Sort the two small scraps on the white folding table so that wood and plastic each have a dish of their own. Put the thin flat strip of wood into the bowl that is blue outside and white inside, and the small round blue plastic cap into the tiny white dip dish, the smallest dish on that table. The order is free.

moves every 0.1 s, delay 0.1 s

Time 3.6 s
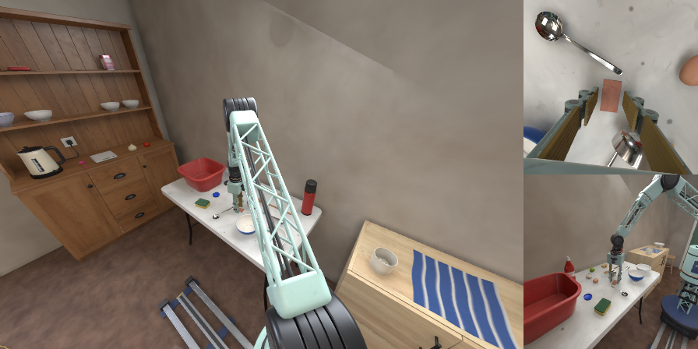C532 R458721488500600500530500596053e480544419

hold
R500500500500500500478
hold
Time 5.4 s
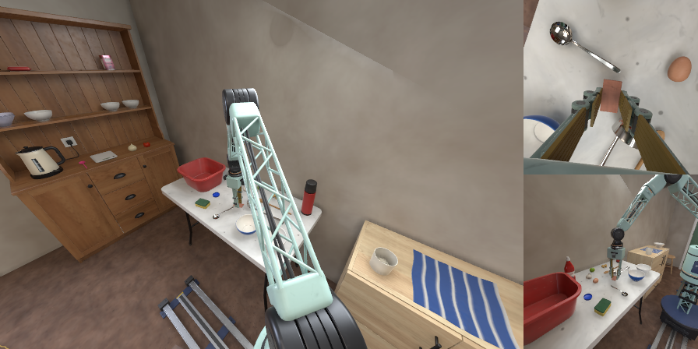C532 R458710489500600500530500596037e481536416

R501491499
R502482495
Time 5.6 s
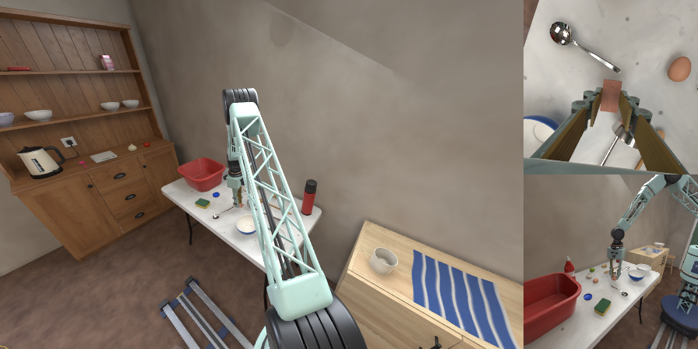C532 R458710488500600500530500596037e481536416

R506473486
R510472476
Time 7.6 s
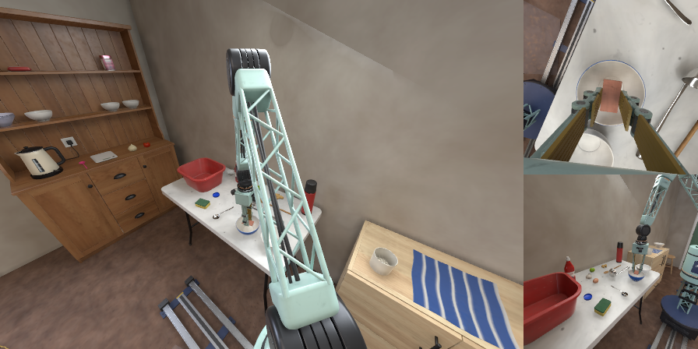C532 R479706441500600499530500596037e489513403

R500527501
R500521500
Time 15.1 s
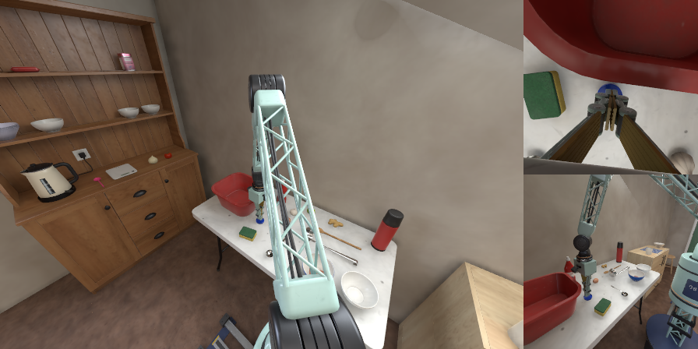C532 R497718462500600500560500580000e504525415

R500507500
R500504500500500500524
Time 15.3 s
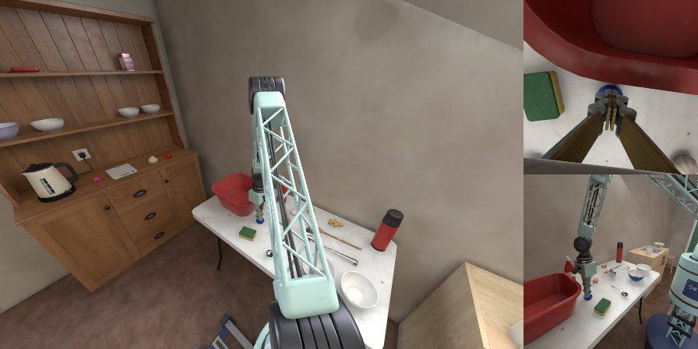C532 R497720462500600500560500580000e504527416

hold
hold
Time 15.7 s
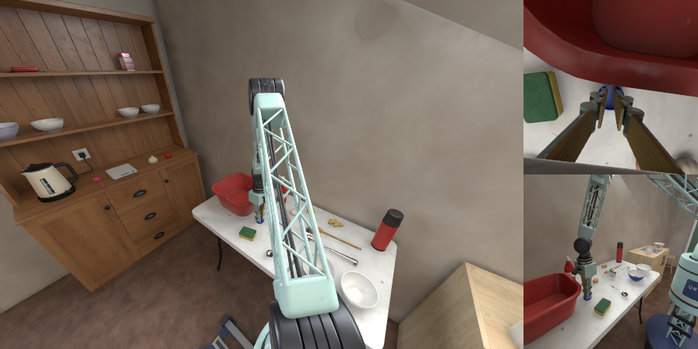C532 R497721462500600500560500580022e504528417

hold
R500499500
R500490500
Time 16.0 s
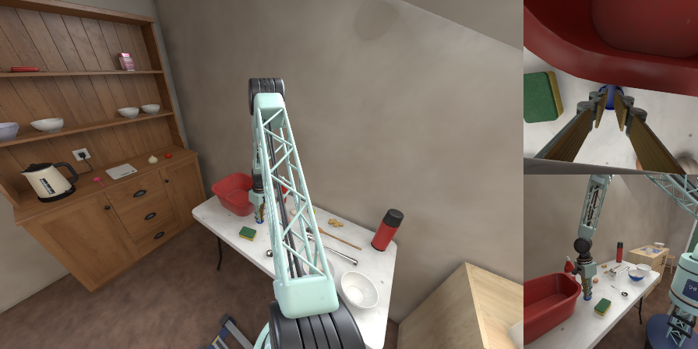C532 R497721462500600500560500580022e504528416

R500480500
R500474499
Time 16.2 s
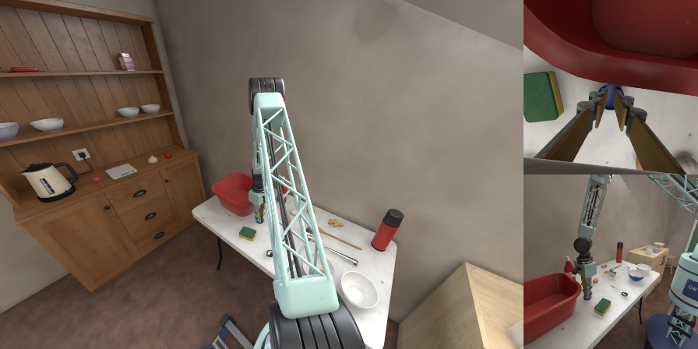C532 R497718462500600500560500580022e504524414

R500475500
R500484500
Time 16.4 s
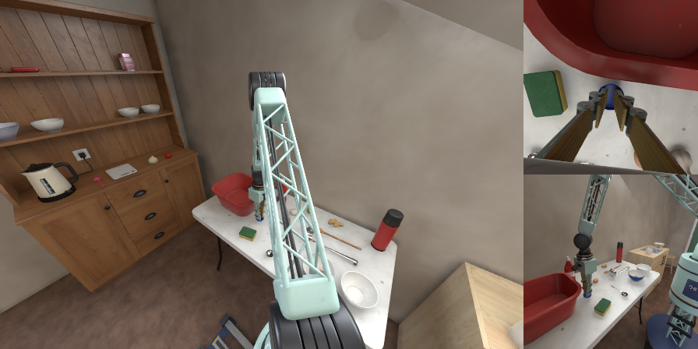C532 R497712462500600501560500580022e504520412

hold
hold
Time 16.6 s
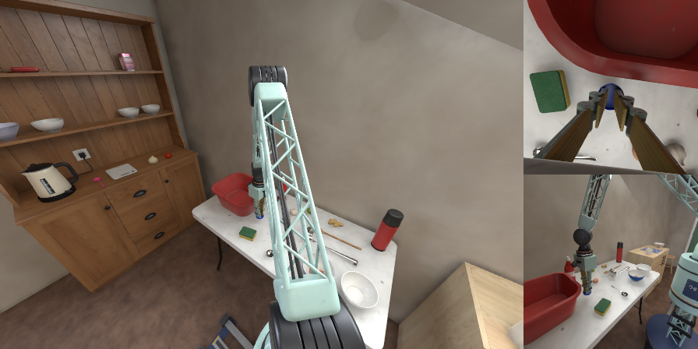C532 R497709462500600501560500580022e504519411

hold
hold
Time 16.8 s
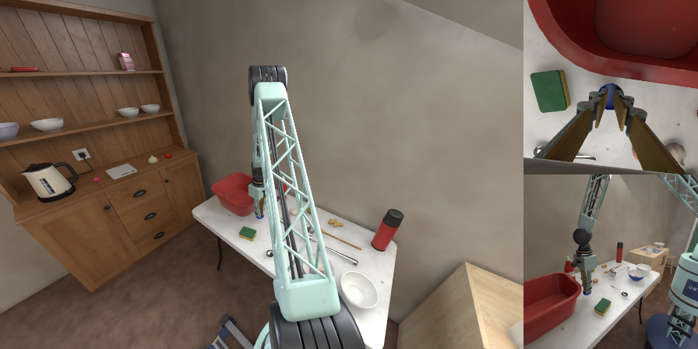C532 R497710462500600500560500580022e504519411

R504492504
R509482508
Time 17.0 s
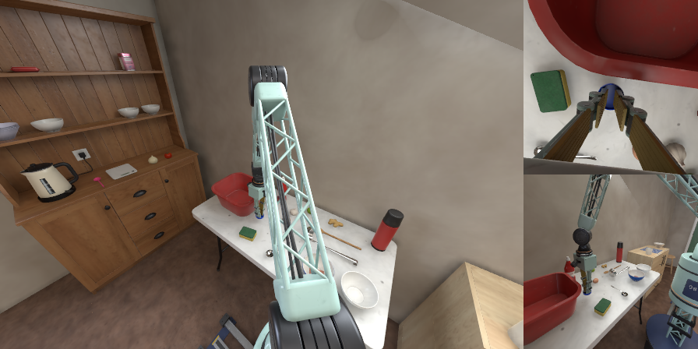C532 R497710462500600500560500580022e504519411

R515470514
R519464519500500499500
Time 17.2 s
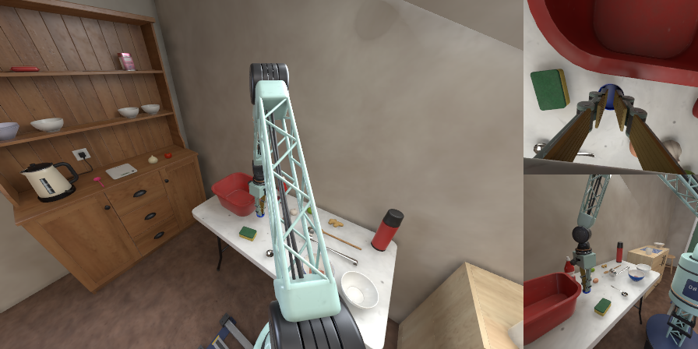C532 R499705464500600500560500580022e508515409

R521459524501500499500
R522459527
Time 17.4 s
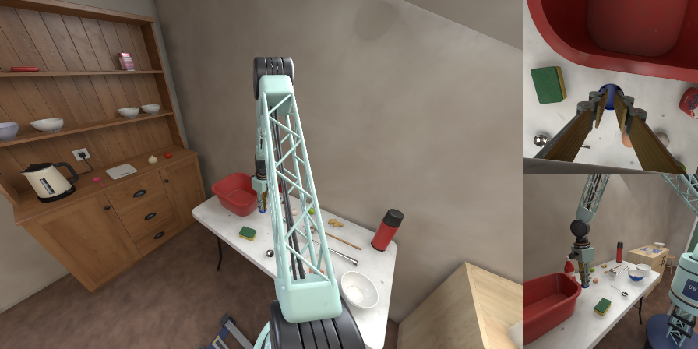C532 R503696469500600501560499580022e511510406

R521461532
R519465536501500499500
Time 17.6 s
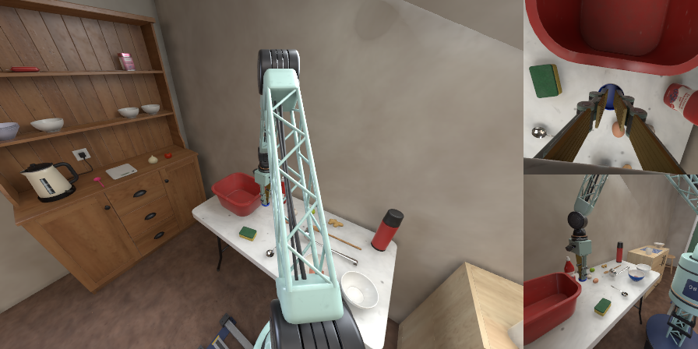C532 R508687475500600501560499580022e515507404

R515472543501500498500
R511479549501500498500
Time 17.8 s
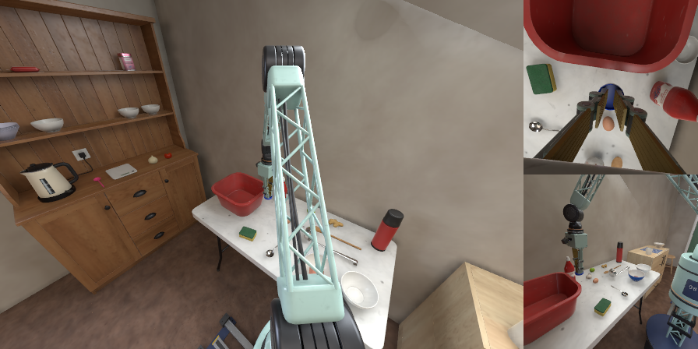C532 R512680483500600502560498580022e517508404

R506491554502500498500
R503498555
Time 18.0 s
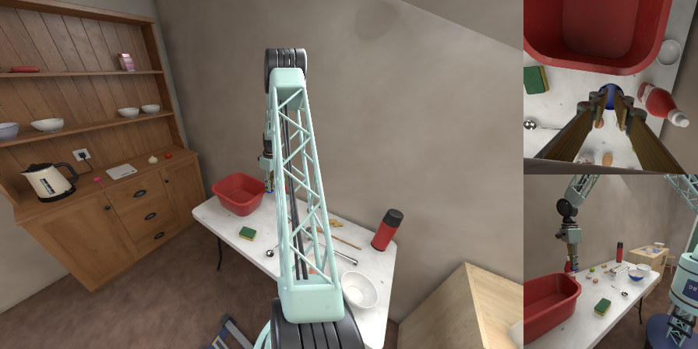C532 R513676491501600502560498580022e517509405

R501502556
R501503557503500499500
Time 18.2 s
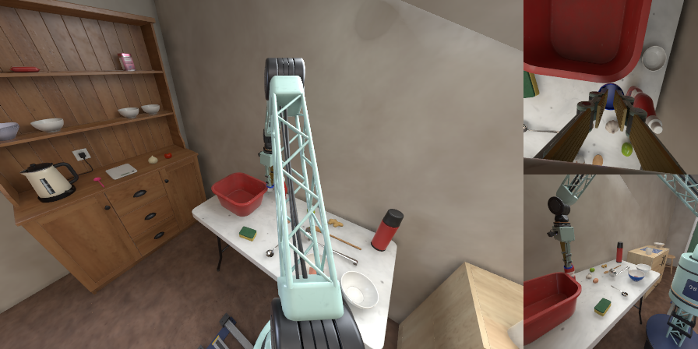C532 R514675506502600502560497580022e517520413

R500505556
R500510555504500498500
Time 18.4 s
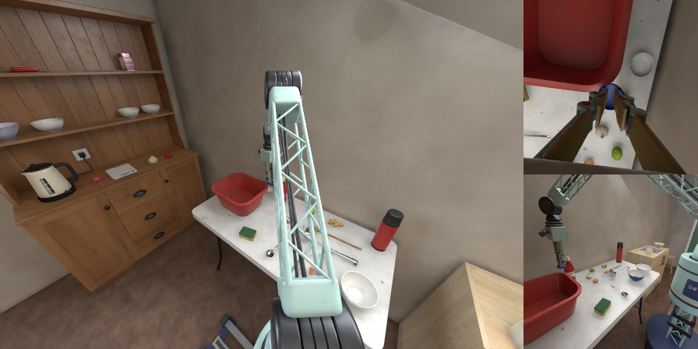C532 R514675518503600502560497580022e517529419

R500523550
R500536543504500499500
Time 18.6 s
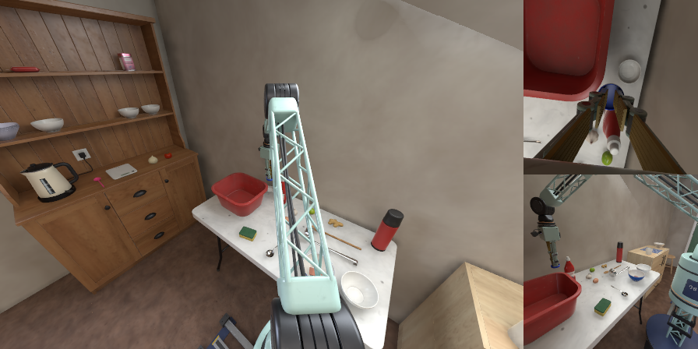C532 R514677529504600502560496580022e517541425

R501547533
R501552523
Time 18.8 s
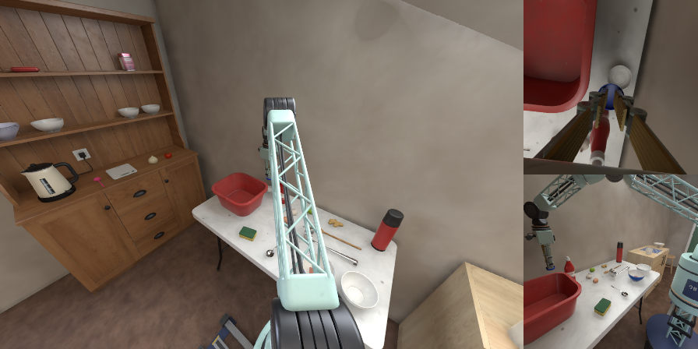C532 R514686538504600502560496580022e516553430

R500551514
R500546509
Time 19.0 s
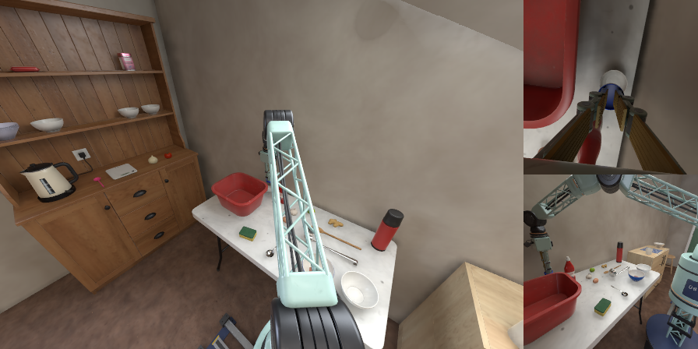C532 R514696542504600503560495580022e516563434

R500534504
R500523502
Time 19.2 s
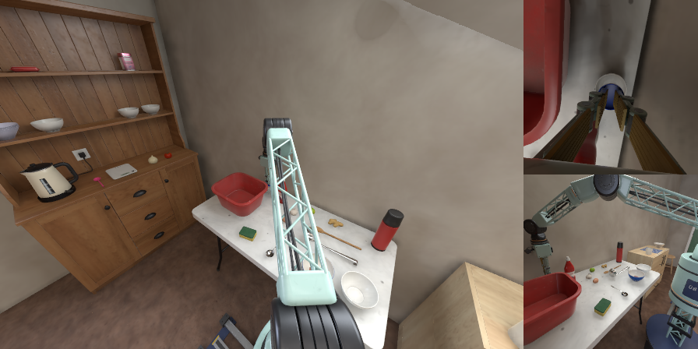C532 R514704543504600503560495580022e516567435

R500510500
R500504500
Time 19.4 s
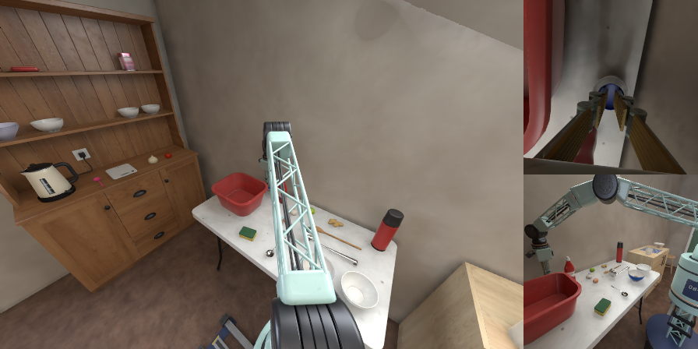C532 R514709543504600505560494580022e516569435

hold
hold
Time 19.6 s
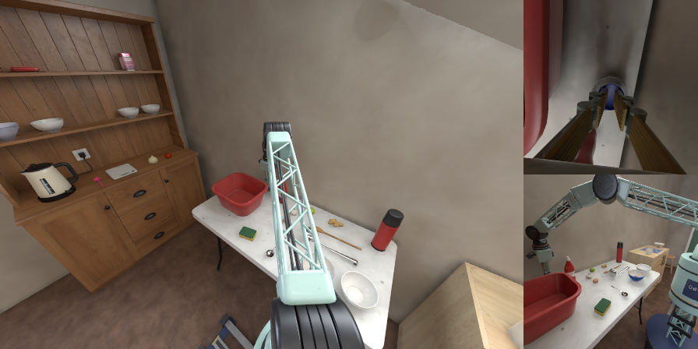C532 R514709544504600505560493580022e516569435

hold
hold
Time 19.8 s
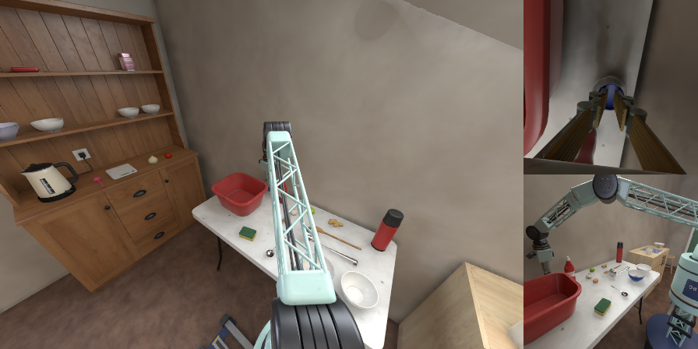C532 R514710543504600506560493580022e516569435

hold
R500508500
R500517500
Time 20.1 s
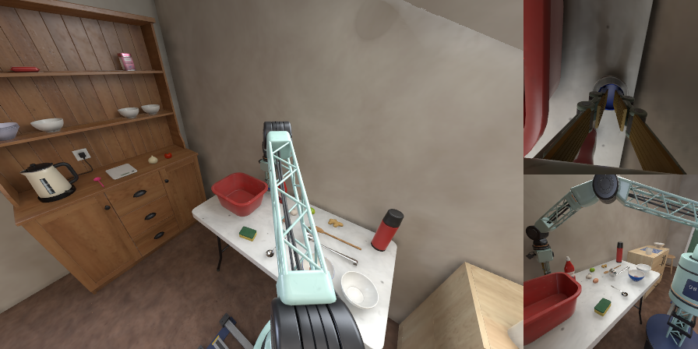C532 R514710543504600506560493580022e516569435

R501522500
R501518500
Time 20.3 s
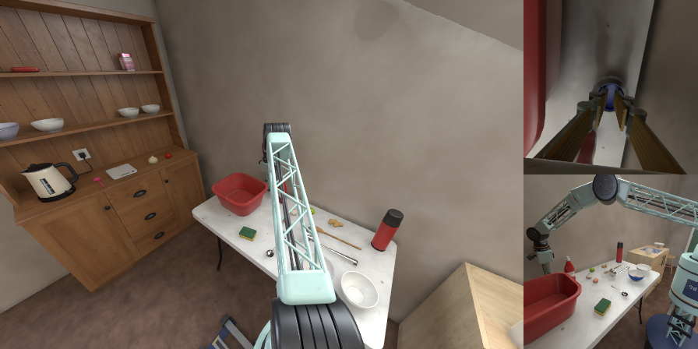C532 R514713543504600505560493580022e516571436

R500511500
R500507500
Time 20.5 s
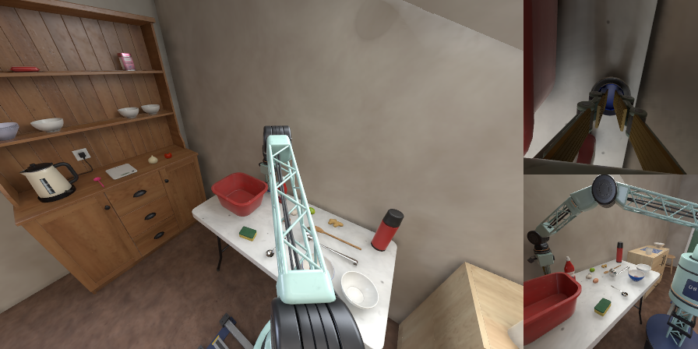C532 R515717543504600505560493580022e516574437

hold
R500500500500500500490
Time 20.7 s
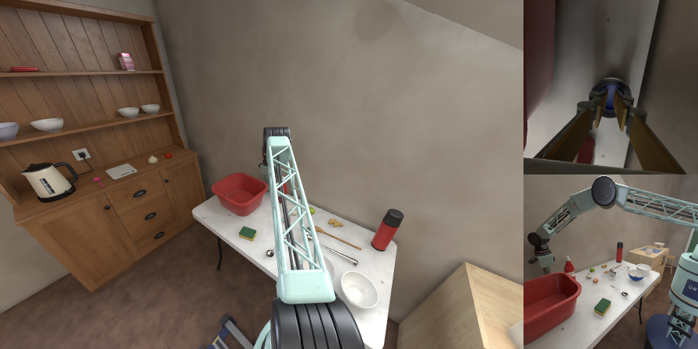C532 R515719543504600505560493580022e516575437

R500500500500500500490
R500500500500500500490
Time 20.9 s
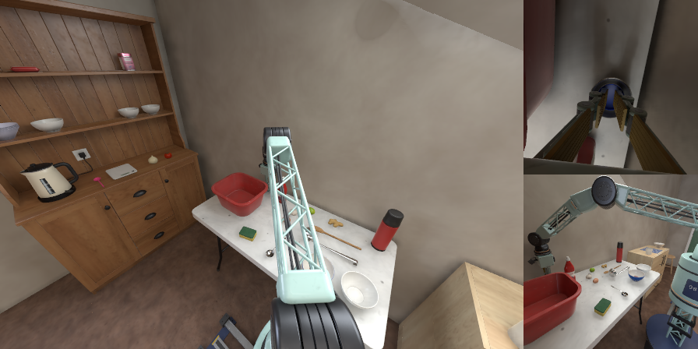C532 R515719543504600505560493580022e516575437

hold
R500500500500500500493
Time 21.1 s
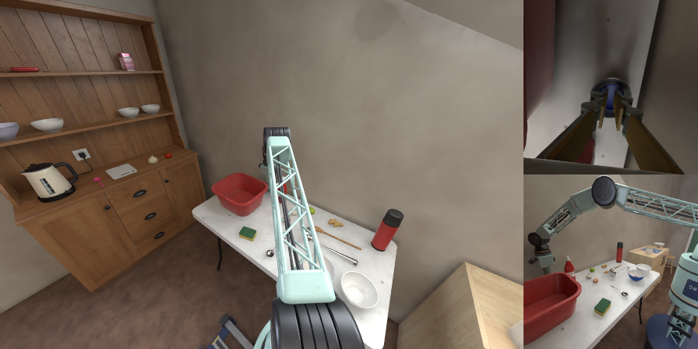C532 R515719543504600505560493580014e516575437

hold
hold
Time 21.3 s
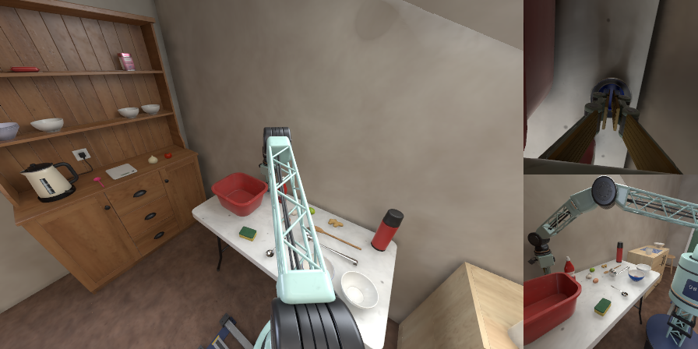C532 R515719543504600505560493580006e516575437

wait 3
R499490499
R499477499
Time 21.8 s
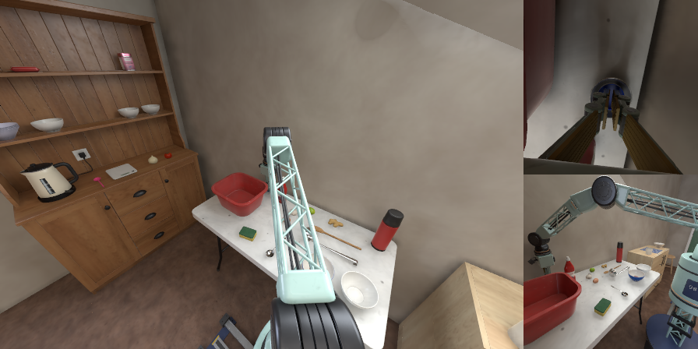C532 R515719543504600505560493580006e516574436

R498461498
R498453497500500500540
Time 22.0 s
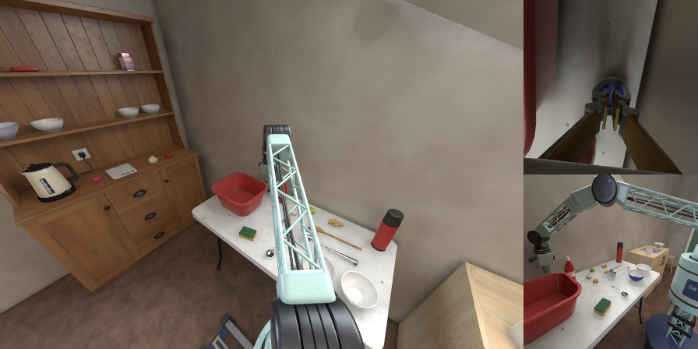C532 R514712543504600506560493580006e516568435

R498446496499500500540
R498444497499500500540
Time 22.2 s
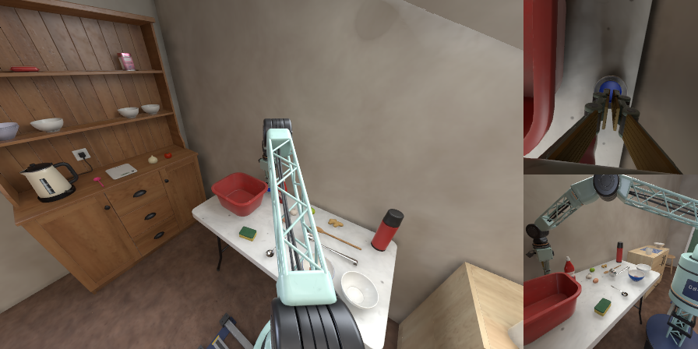C532 R514704542504600507560492580006e516563433

R498447498499501500540
R498450497498501500540
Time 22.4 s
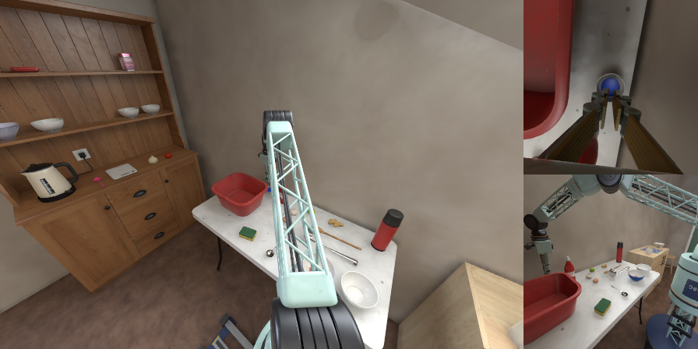C532 R513692542504600507560492580016e516555431

R498461498498500500540
R499474499
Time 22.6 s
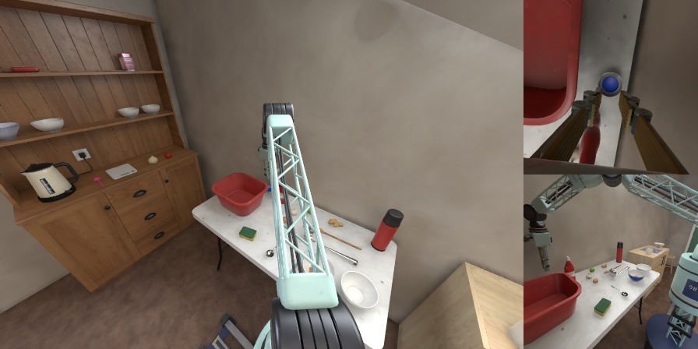C532 R513679541504600507560492579052e516546427

R500487499
R500497500
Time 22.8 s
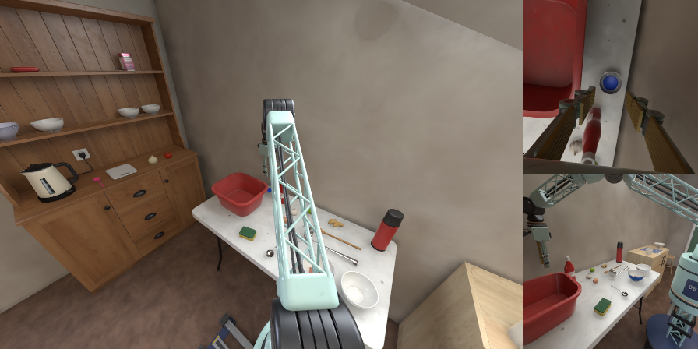C532 R513674541504600506560492580070e516545427

hold
R500501500
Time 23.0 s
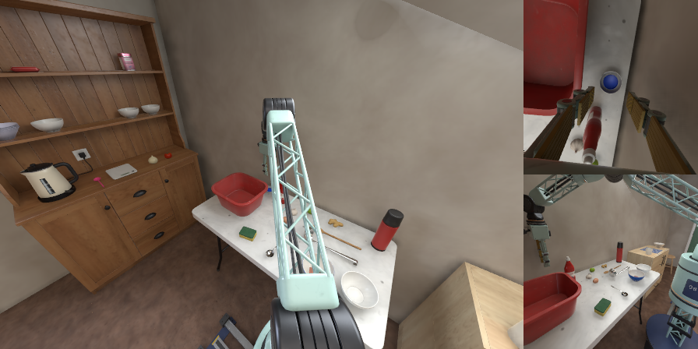C532 R513674541504600506560493580070e516545427

hold
hold
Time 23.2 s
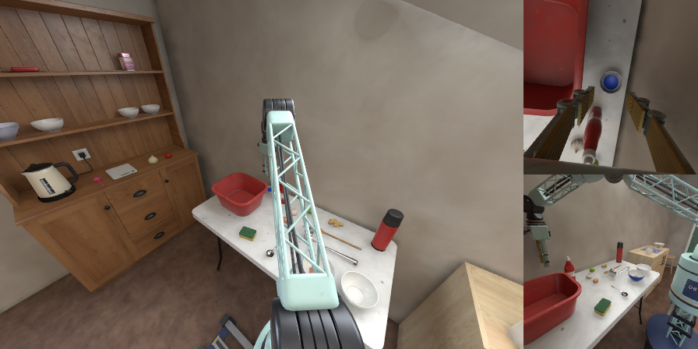C532 R513674541504600505560493580070e516545427

hold
hold
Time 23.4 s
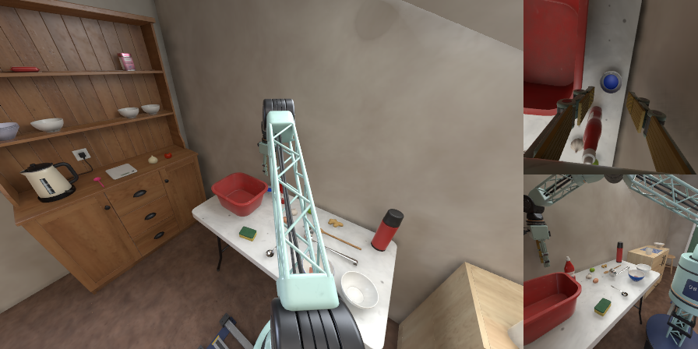C532 R513674541504600505560493580070e516545427

hold
hold
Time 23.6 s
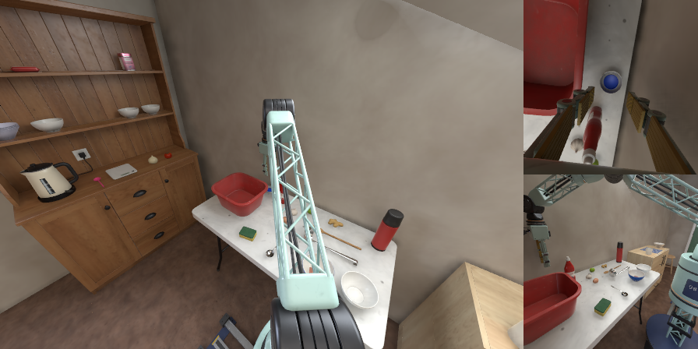C532 R513674541504600505560493580070e516545427

hold
hold
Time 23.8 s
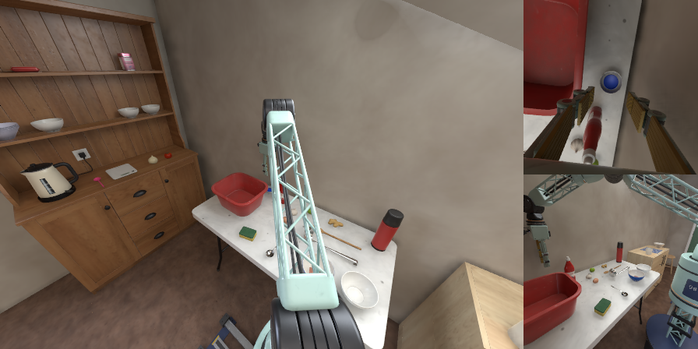C532 R513674541504600505560493580070e516545427

done
